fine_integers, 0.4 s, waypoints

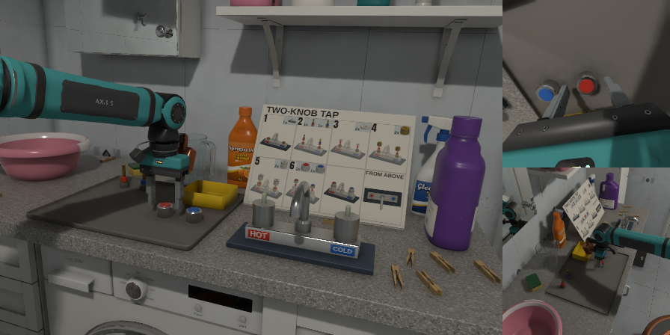R 676 -75 41, 0 0 -100, -8 100 0, 65. Camera -70 -622 381, 89 38 -26, 40 -91 4
67603,-7545,4093,1306,-31372,-17,6509

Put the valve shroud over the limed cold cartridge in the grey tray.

67653,-11357,13611,1305,-31378,-24,6509
